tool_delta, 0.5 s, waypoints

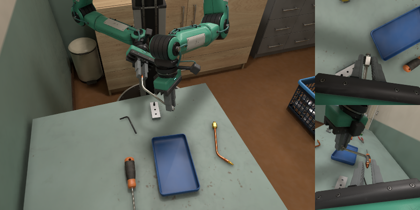R -63 546 655, 7 10 -99, -83 -55 -11, 16. L 40 584 539, 11 97 -23, -47 -15 -87, 19. Camera 1505, -1 73 68, 100 1 0

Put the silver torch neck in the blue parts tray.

R501499499500500556490 L500500500500500500481
